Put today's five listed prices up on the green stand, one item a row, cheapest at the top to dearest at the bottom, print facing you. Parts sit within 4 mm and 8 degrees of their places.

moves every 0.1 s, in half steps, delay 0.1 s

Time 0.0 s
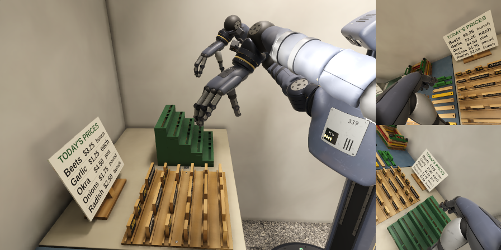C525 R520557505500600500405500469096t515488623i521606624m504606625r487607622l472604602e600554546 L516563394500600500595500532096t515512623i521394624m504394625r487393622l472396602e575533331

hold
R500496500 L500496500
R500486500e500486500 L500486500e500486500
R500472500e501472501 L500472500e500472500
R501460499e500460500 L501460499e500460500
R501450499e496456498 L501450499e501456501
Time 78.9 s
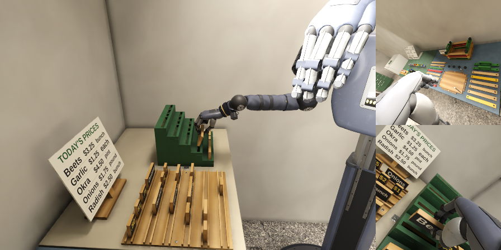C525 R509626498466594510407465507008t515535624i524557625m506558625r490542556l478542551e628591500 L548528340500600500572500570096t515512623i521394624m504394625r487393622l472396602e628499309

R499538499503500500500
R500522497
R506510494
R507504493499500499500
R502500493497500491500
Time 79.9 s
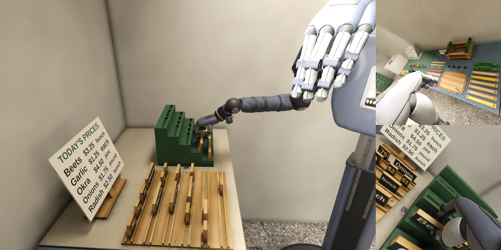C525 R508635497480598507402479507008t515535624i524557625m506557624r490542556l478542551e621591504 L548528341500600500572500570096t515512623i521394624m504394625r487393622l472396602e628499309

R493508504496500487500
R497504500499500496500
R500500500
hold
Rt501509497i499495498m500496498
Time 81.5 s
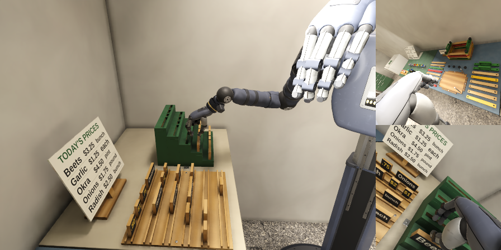C525 R501622487488599503401487508020t514529624i524565625m506564625r490540559l479539554e607592506 L548528340500600500572500570096t515512623i521394624m504394625r487393622l472396602e628499310

R452516418497498491500r500500502l500500502
R454536423497498489500t501500501i499500500m500500501r500500502
R456552428497500489500r500500502
R460560433497500489500r500500502l500500502
R466564438497500489500r500500502
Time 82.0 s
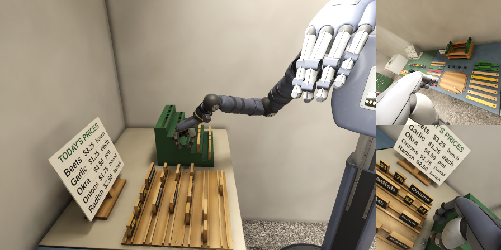C525 R488628466495600501400495507022t515528624i524565625m506565625r490540563l478539557e585598500 L548528340500600500572500570096t515512623i521394624m504394625r487393622l472396602e628499310

R474558456r500500502
R485548473l501500501
R496528487
hold
R500500500
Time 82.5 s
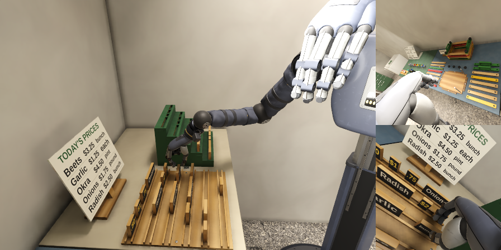C525 R482642456501600500400501507022t515528625i523565625m506565626r490540566l479539559e577602492 L548528340500600500572500570096t515512623i521394624m504394625r487393622l472396602e628499310

R500500500
hold
R500504500
R501522501
R500540503t500505500i500496500m500495500
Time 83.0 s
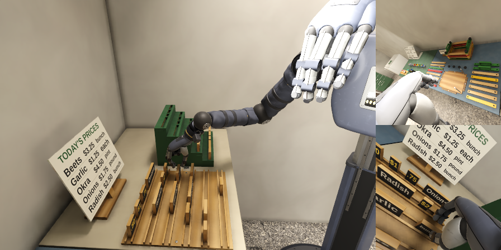C525 R482643455500600500400500507022t515528625i523565625m506565626r490540566l479539559e577602492 L548528340500600500572500570096t515512623i521394624m504394625r487393622l472396602e628499310

R500540503t500506500m500494500e504504496
R500530500t500506500i500495500m500494500
R500516500t500506500i500495500m500494500
Rt500506500i500495500m500494500
Rt500501499i500495500m500499499
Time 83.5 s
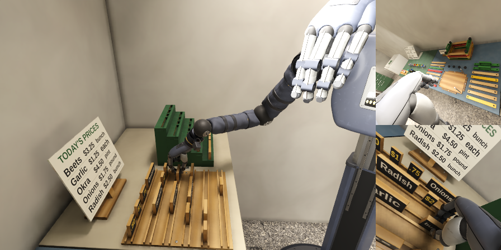C525 R482651456500600500400500507010t515534625i523559626m506559626r490540566l479539559e578603491 L548528340500600500572500570096t515512623i521394624m504394625r487393622l472396602e628499309

Rt500505498i500499499m500497498
Rt501511496i499497498m499495497r500500498l500500499
Rt501517495i499495498m499492497r500500497l500500497
R501494499t501517495i499494498
R501468499i499493498r500500497
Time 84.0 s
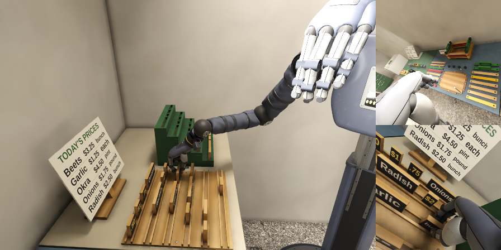C525 R482651456500600500400500507008t515536625i524559625m506558626r490540564l479539557e578603491 L548528340500600500572500570096t515512623i521394624m504394625r487393622l472396602e628499309

R500438500t501515495m500491496r500500497l501501498
R501410501l501501498
R503396506r500500497l501501498
R507396524l500500498
R515406547r500501497l500500498
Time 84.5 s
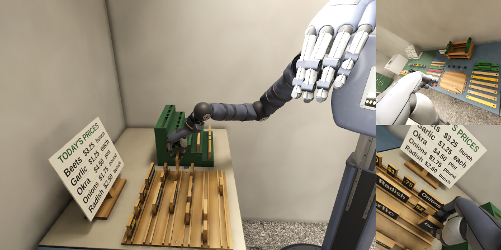C525 R482630457500600500400500507007t515536625i524559625m507558626r490540560l479540554e575600495 L548528340500600500572500570096t515512623i521394624m504394625r487393622l472396602e628499309

R524426571
R528444590t502515495l500501498
R529460602r499501498
R526470605
R523480608
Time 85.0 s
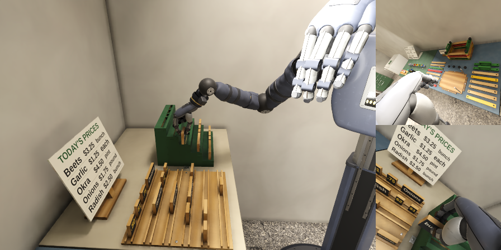C525 R489614479500600499400500507007t516536625i524559625m507558626r490541557l479541552e582594503 L548528340500600500572500570096t515512623i521394624m504394625r487393622l472396602e628499309

R519486609r500502499l500501499e542482524
R517492611503500506500
R517496611504500510500
R520500611507502516500
R520500611509502524500
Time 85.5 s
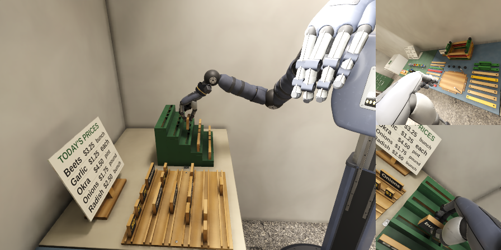C525 R494611509495600501400495507007t516536625i524559625m507558626r490543556l478542551e594590508 L548528340500600500572500570096t515512623i521394624m504394625r487393622l472396602e628499309

R517502611511502529500
R517504611511502529500
R516506609509502527500
R516508606508502523500
R512518585505502514500
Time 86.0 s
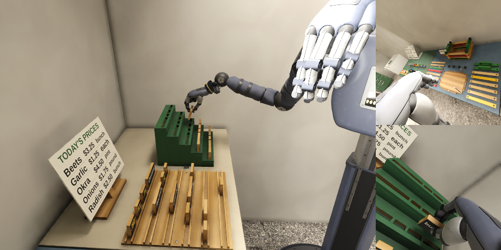C525 R498612539471595510405470507007t516536625i524559625m507558626r490543556l478542550e606592506 L548528340500600500572500570096t515512623i521394624m504394625r487393622l472396602e628499309

R509526558504500507500
R504520530503500503500
hold
hold
hold
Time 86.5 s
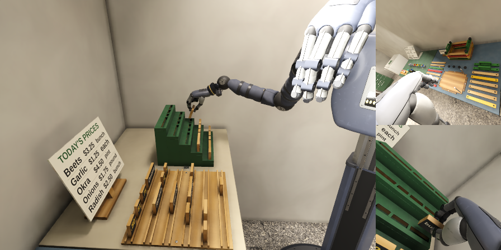C525 R500616550466593512406465507007t516536625i524559625m507558626r490543556l478542550e606592506 L548528340500600500572500570096t515512623i521394624m504394625r487393622l472396602e628499309

hold
hold
R500520500501498499500
R500540500503494497500
R501538499
R501522499
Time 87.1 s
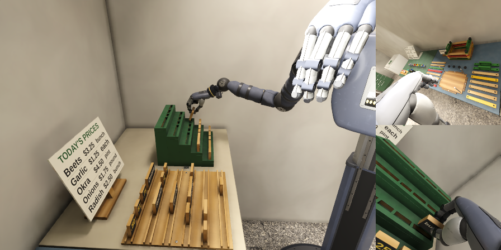C525 R500620550467594512406466505007t516536625i524559625m507558626r490543556l478542550e606593506 L548528340500600500572500570096t515512623i521394624m504394625r487393622l472396602e628499309

R504510496
R506504492
R500500492497500491500
R493502496496500482500
R487506504492498477500
